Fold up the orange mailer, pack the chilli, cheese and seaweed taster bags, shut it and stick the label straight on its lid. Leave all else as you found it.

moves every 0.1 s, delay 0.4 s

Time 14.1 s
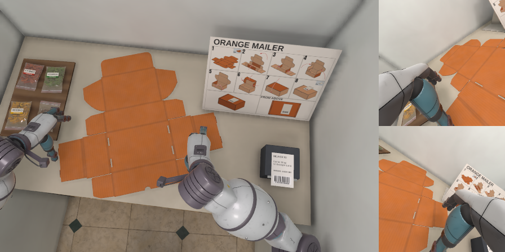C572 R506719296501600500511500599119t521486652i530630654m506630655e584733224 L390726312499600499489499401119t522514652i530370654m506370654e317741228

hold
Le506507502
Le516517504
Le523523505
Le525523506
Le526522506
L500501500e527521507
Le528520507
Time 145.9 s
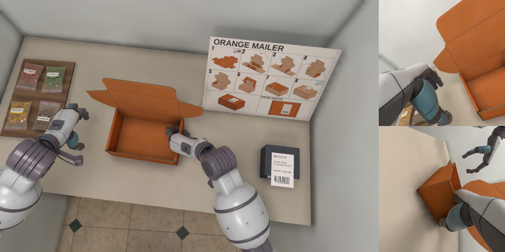C572 R496744322507577563401497515004t520562651i530586653m506588654e563729188 L412717314500600509500509400077t521490653i530394655m505393655e338725219

R500497499t500499500i500501500m500500501 L479505530i500502500m500501500
R500495500m500501500 L470507542t501486499i500509499m500505499e491488506
R499495501i500501500m500501500 L468509544500501500500t500499500i500502500m500502500
R499496501t500500499i500501500m500501499 L469509544500501500500t500495500i500504500m500504500
R500495500t500499500i500502500m500502500 L469508544t499505500i500498500m500501500
R498492497495500501500t500494500i500505500m500506500 L469508544500501500500
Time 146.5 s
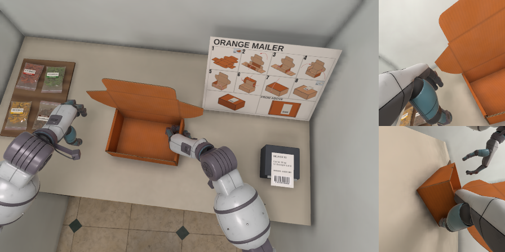C572 R497743322507577563401497515006t520561651i530587653m506588654e563729188 L408717320500600508500508400073t522489653i530395655m505395655e338723220

R493486494487501502500t500482501i500510501m500511500 L469508544
R490483492482502502500t501476502i500513501m500512501 L469508544t500501500
R489483492480502502500t501476502m500507501 L469509544
R493473491486496502500t501482501m500502500 L469510544500501500500
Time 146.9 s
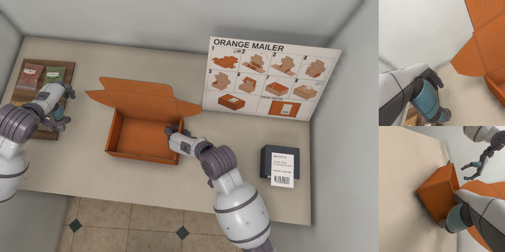C572 R496741322507577563401497515009t520559651i530589654m506590654e563728188 L394721339500600507499507400064t522483653i529400655m505398654e336718224

R499455490496487501500i499500500m500499500 L470509544
R508444492503479501500t500494500i500498500m500498500 L470507544
R515442497505475501500m500497500 L470507543501500500500
R520447505506473501500i500497500m500497500 L479518532
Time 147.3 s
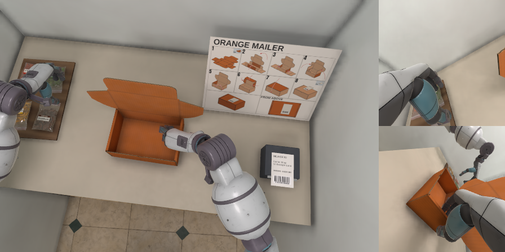C572 R493735318507590543402499518044t521537653i530601655m506602655e561722198 L380725358500600506499506400068t521486653i530398654m505398654e338711230

R524451512506472501500i500497500m500497500 L490535515
R526455516506472501500i500497500m500497500 L498535504
R527454517507472501500i500497500m500497500 L500516501
R520465512505479501500i500497500m500497500 L500501500
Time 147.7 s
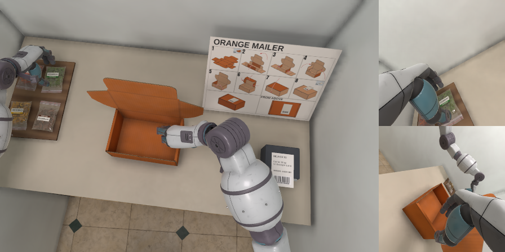C572 R495713315494590544400498491053t521527653i530601655m506600655e564711205 L366728377501600504497504400068t521486653i530398654m505398654e345701240

R509484505502490500500i500497500m500497500
Ri500497500m500497500
Ri500497500m500497500
Ri500497500
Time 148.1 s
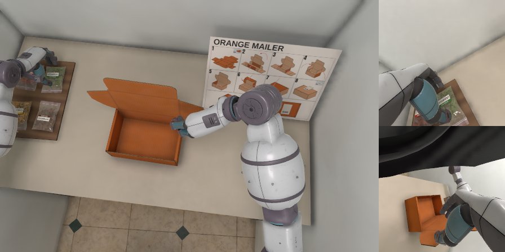C572 R505693321473585546413499450050t521526653i530598655m506596655e563696217 L364739382500600505498505400068t521486653i530398654m505398654e348702241

Ri500497500m500497500
R501500500i500497500m500498500
hold
hold
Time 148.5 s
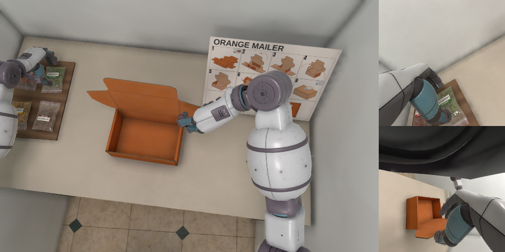C572 R507688322469584544418500442047t521526653i530594655m506593654e561692220 L364739381500600505498505400068t521486653i530398654m505398654e348702241

R500501501 L500502500t500499500
L501509500t500496500i500504500m500504500
R500500500 L501517500t500495500i500505500m500505500
L501521500t500495500i500505500
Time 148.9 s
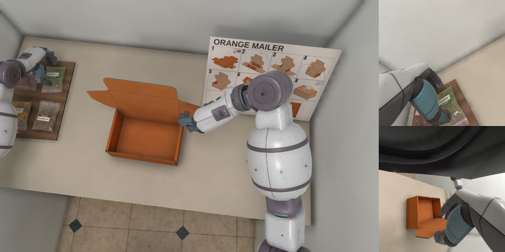C572 R507688322469584544418500443044t521526653i530590655m506590654e561692220 L364739381500600505498505400068t521486653i530398654m505398654e348702241

L501519500t500496500i500505500m500505500
L501512500t500496500i500504500m500505500
Lt500496500i500504500
Li500504500m500505500
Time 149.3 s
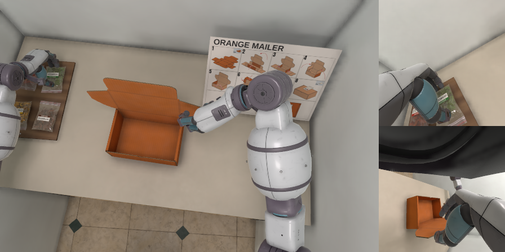C572 R507689322469584544418500443044t521526653i530590655m506590654e561692220 L364744381500600505498505400060t521483653i529402654m506402654e348703241

Lt500496500i500504500m500505500
Lt500496500i500504500m500505500
Lt500495500i500504500m500505500
Lm500505500
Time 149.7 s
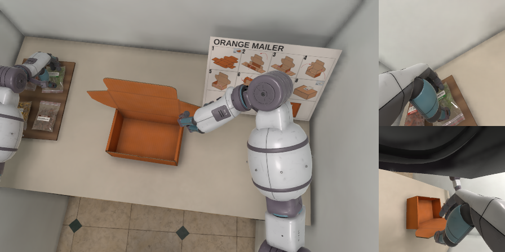C572 R507688322469584545418500443044t521526653i530590655m506590654e561692220 L364747381500600506498506400052t521479653i529407654m505405654e349704240

Lt500495500i500504500m501505500
Lt500494500m501506500
Li500504501m500506500
Lt500493499i500505500m500506499
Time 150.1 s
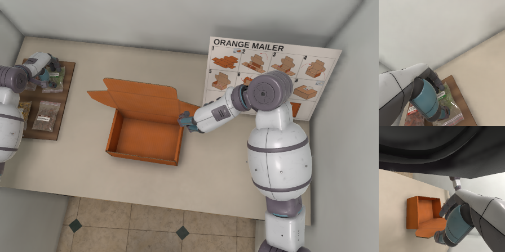C572 R507689322469584544418500443044t521526653i530590655m506590654e561692220 L364747381500600506497506400046t521477653i529411654m505409655e349705240

Lt500498499i500506500m500507499
Li501507499m500502499
Li501507500
Li500506500
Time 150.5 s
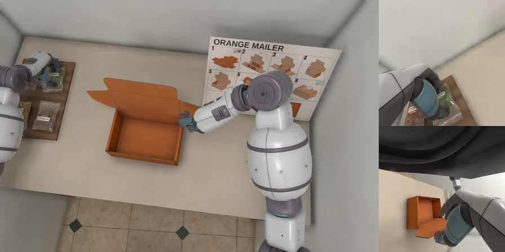C572 R507688322469584545418500443044t521526653i530590655m506590654e561692220 L364747381500600506497506400041t521475654i529413655m506413655e349705240

Lt501499500i500507500
Lt501498500i500504499
Lt501493499i500506498m500503499
Lt501488498i500508497m500504499
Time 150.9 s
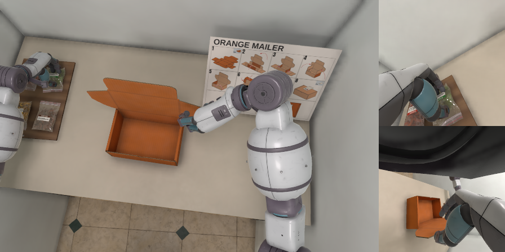C572 R507689322469584544418500443044t521526653i530590655m506590654e561692220 L364747381500600506498506400037t521475653i530418655m506415655e349705240

Lt501486498i500510497m500505499
hold
hold
Lt501492499i499507499m500503500
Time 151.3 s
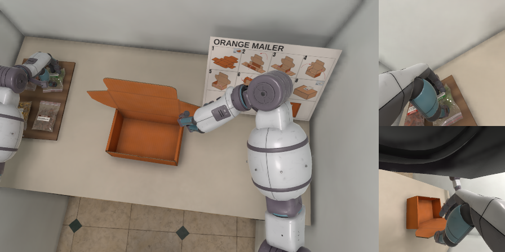C572 R507688322469584544418500443044t521526653i530590655m506590654e561692220 L364747381500600506498506400034t521473653i530422655m506416654e349705240

Lm500504500
Lt500492498i500507498
Lt500491498i500508498m500505499
L500496500
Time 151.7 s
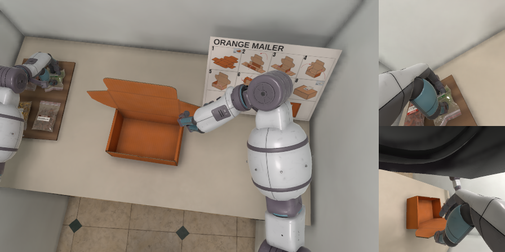C572 R507688322469584545418500443044t521526653i530590655m506590654e561692220 L364748381500600506497506400023t522466652i530426654m506419654e349705240

L500487499m500504499e495494501
L500472500t501492499i500507498m500504499e493489503
L500457500
L500451499i500506498
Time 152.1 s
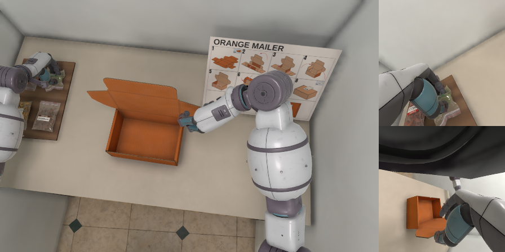C572 R507689322469584544418500443044t521526653i530590655m506590654e561692220 L364747381500600506497506400017t522463652i530429654m506422654e349705240

L500452499t501492498i500507498m500504499
L500469500
L500488501t501492498
Lt500492498
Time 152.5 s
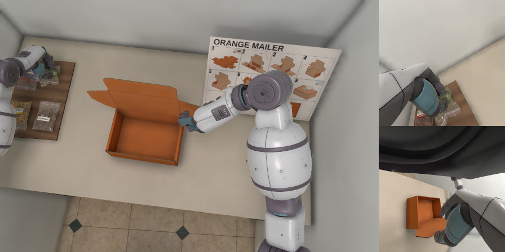C572 R507688322469584544418500443044t521526653i530590655m506590654e561692220 L364734381500600506498506400013t522461652i530432654m506425654e347701241

Li499506498m500503499
L501500500t501492498
Lt501492498
Lt501491498i500506498
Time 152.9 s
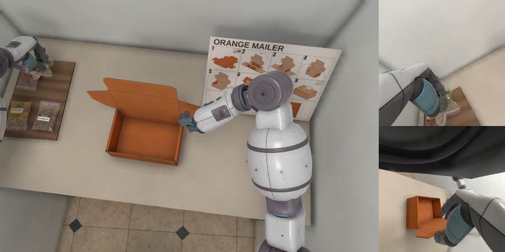C572 R507689322469584544418500443044t521526653i530590655m506590654e561692220 L364723381500600505498505400010t522460652i530433654m506426653e346696243

L501500500
Lm500503500
Li500507498
hold
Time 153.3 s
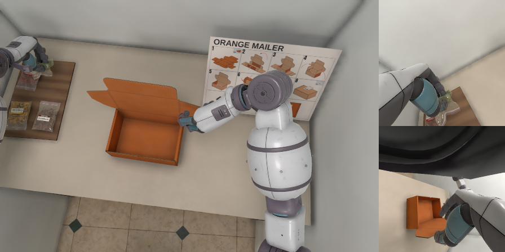C572 R507688322469584545418500443044t521526653i530590655m506590654e561692220 L364723381500600505498505400009t521460652i529434654m506427653e346696243

Lt501491498i500508498m500504499
hold
Lt501490498
Li499508497m500504498
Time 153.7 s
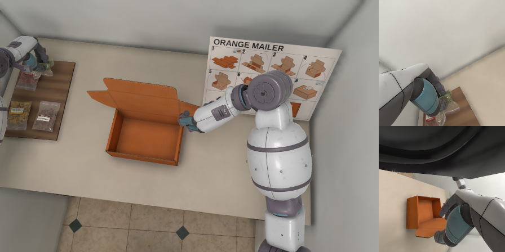C572 R507689322469584544418500443044t521526653i530590655m506590654e561692220 L365723381500600505498505400008t522459652i530434654m506428654e346696243

Lt501489497
Li500509497m500504499
hold
hold
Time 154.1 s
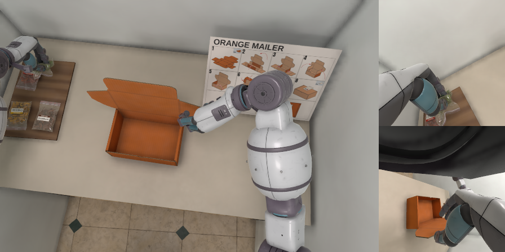C572 R507688322469584544418500443044t521526653i530590655m506590654e561692220 L365723381500600505498505400007t521459653i530435654m506429654e346696243

Lt501489497i499509497
hold
Lm501504498
Lt501488497
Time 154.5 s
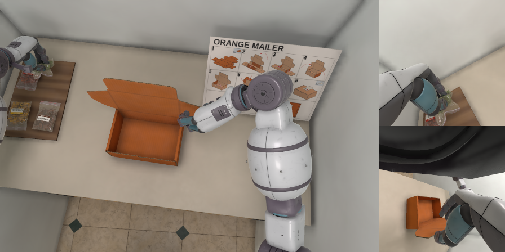C572 R507689322469584544418500443044t521526653i530590655m506590654e561692220 L365723381500600505498505400006t521459653i530435655m505430654e346696243

hold
Le507505500
Le516511501
Le520513501
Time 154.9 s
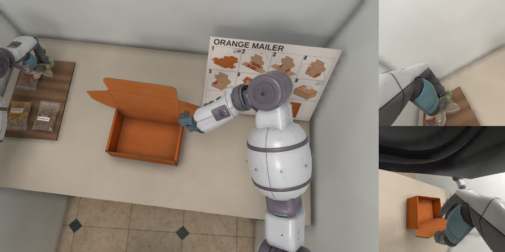C572 R507689322469584544418500443044t521526653i530590655m506590654e561692220 L365723381500600505498505400005t521459653i530435655m506431654e346696243

Li499509497e522512502
L500500500e523510502
Le523509502
Le524508502
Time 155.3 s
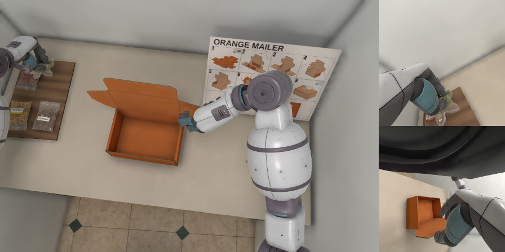C572 R507689322469584544418500443044t521526653i530590655m506590654e561692220 L365723381501600505498505400005t521458653i530435655m506431654e349698243

Li500510496e522506503
L501500500
hold
L500500500500501501500
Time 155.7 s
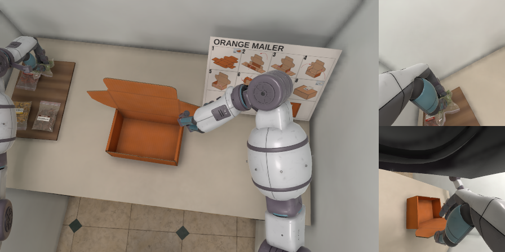C572 R507688322469584544418500443044t521526653i530590655m506590654e561691220 L365723381501600505498505400005t520458653i529435655m506431654e359703244

hold
hold
hold
L504480491501500500500
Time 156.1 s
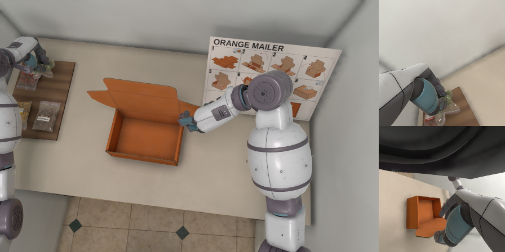C572 R507689322469584544418500443044t521526653i530590655m506590654e561692220 L365723381500600505497505400004t520459653i530436655m506431654e364705245

L508463479502501500500
L514467462504502500500e498528482
L519485449506503499500
L522497443506504499500
L523498444505504499500
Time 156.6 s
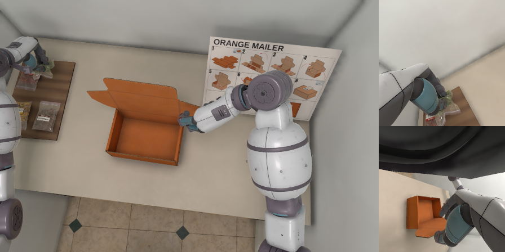C572 R507689322469584544418500443044t521526653i530590655m506590654e561692220 L365720380500600506497506400004t520458653i530436655m506431654e364705244

L525499445505504499500
L528499446505503499500
L535499451505503499500
L543500457504503499500
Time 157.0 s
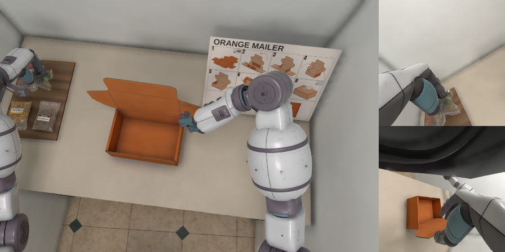C572 R507689322469584544418500443044t521526653i530590655m506590654e561692220 L373710360501599515493515401004t520458653i530436655m506431654e363722233

L549501464503502499500
L553501471502501499500
L556500477502501500500e513508492
L558500481502501500500e508504497
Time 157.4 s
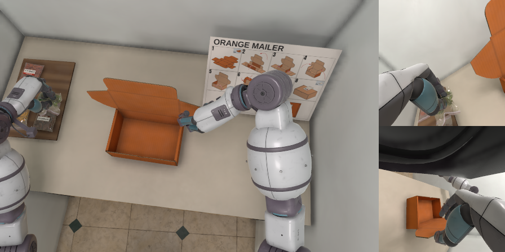C572 R507688322469584544418500443044t521526653i530590655m506590654e561692220 L386709338503597525488525404004t520458653i530436655m506431654e364738217

L558500485502501499500e503499503
L559501487e508498506
L558500489502501499500e507493510
L560501490e508492512
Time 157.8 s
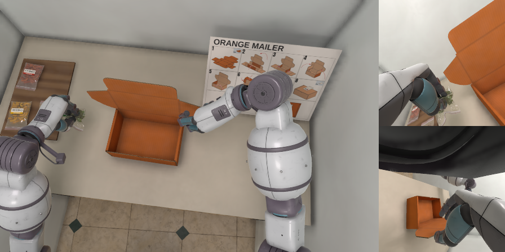C572 R507689322469584544418500443044t521526653i530590655m506590654e561691220 L409709325504595530486530406004t520458653i530436655m506431654e371745211

L559502490502500500500e508489515
L559504490e508487517
L558508490e506485519
L555514491e508486518
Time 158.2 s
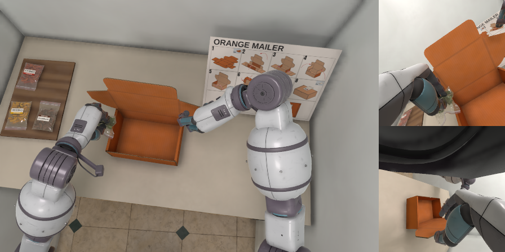C572 R507688322469584544418500443044t521526653i530590655m506590654e561692220 L435710320505594533486533407004t519458653i530436655m506431654e374744213

L543528495497501499500e504490512
L530542499494501500500e499495506
L514553503492500500500e498503496
L503556505492500500500e499510489
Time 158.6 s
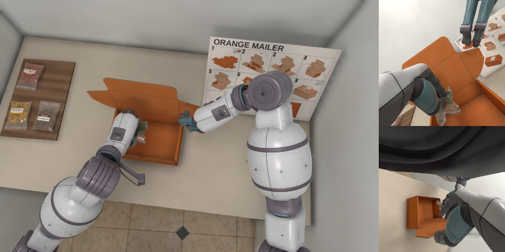C572 R507689322469584544418500443044t521526653i530590655m506590654e561691220 L461712315504594535486535407004t519458653i530436655m506432654e378738221

L499549504493501500500e498511488
L499537501495501500500e498509490
L499518501e499504494
L500506500e499501498
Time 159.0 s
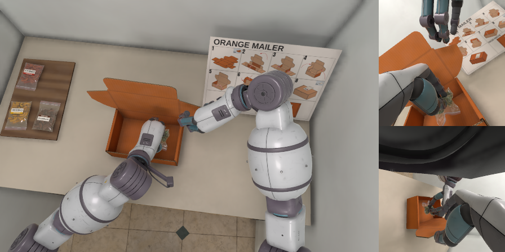C572 R507689322469584544418500443044t521526653i530590655m506590654e561692220 L475729314503596528486528405004t519458653i530436655m506432654e379736224

hold
R500501500
hold
hold
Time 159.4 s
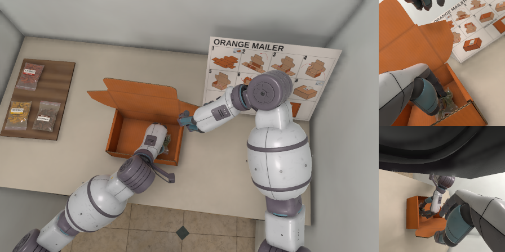C572 R507688322469584544418500443044t521526653i530590655m506590654e561692220 L475745315503598520485521403003t519458653i530436655m506432654e379739220

L499500500
L499499501
L499499501
hold
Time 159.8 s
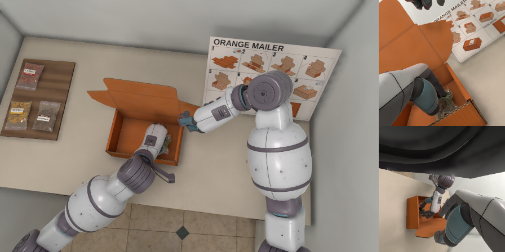C572 R507689322469584544418500443044t521526653i530590655m506590654e561692220 L475745315503598521485521403003t519458653i530436655m506432654e379739220

hold
hold
hold
hold
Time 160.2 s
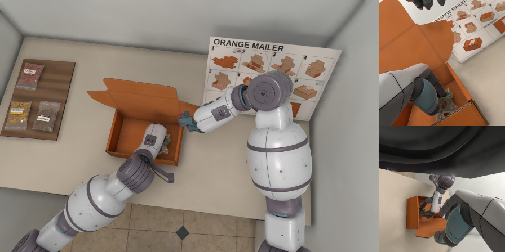C572 R507689322469584544418500443044t521526653i530590655m506590654e561692220 L474745315503598521485521403003t519457653i530436655m506432654e379739220

hold
hold
hold
hold
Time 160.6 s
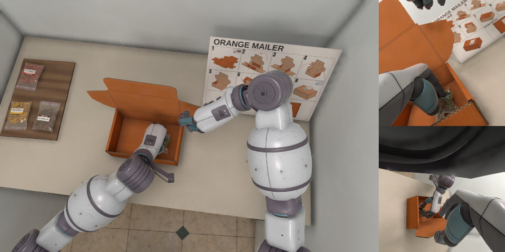C572 R507689322469584544418500443044t521526653i530590655m506590654e561692220 L474745315503598521485521403003t519457652i530436655m506432654e379739220

hold
hold
hold
hold
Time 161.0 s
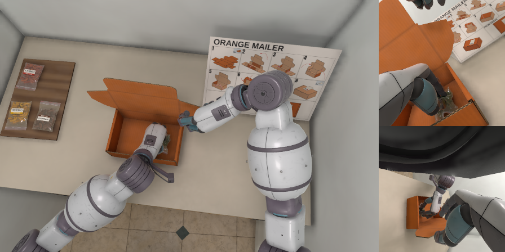C572 R507689322469584544418500443044t521526653i530590655m506590654e561692220 L474745315503598521485521403003t518457652i530436655m506432653e379739220

hold
hold
hold
hold
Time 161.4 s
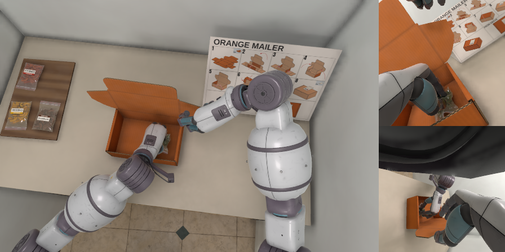C572 R507689322469584544418500443044t521526653i530590655m506590654e561692220 L474745315503598521485521403002t518457652i530436655m506432653e379739220

hold
hold
hold
hold
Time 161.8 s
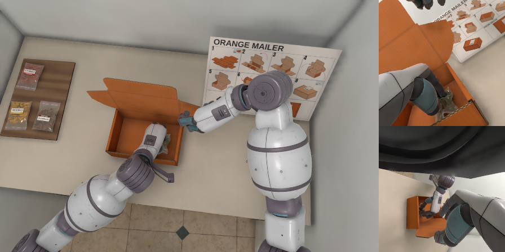C572 R507689322469584544418500443044t521526653i530590655m506590654e561692220 L474745315503598521485521403002t518457652i530436655m506432653e379739220

hold
hold
hold
hold
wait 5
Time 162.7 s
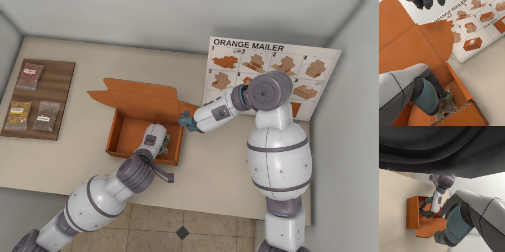C572 R507689322469584544418500443044t521526653i530590655m506590654e561692220 L474745315503598521485521403002t518457652i530436655m506432653e379739220

hold
hold
hold
hold
hold
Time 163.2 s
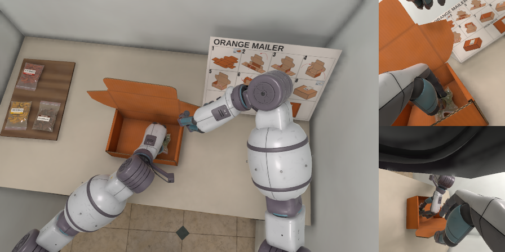C572 R507689322469584544418500443044t521526653i530590655m506590654e561692220 L474745315503598521485521403002t518457652i530436655m506432653e379739220

hold
hold
hold
hold
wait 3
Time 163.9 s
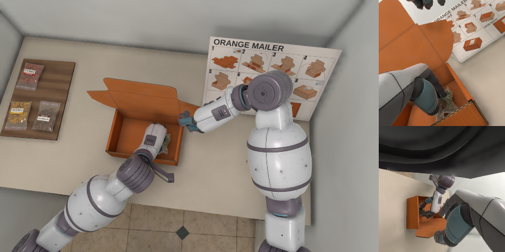C572 R507689322469584544418500443044t521526653i530590655m506590654e561692220 L474745315503598521485521403002t518457652i530436655m506432653e379739220

hold
hold
hold
hold
hold
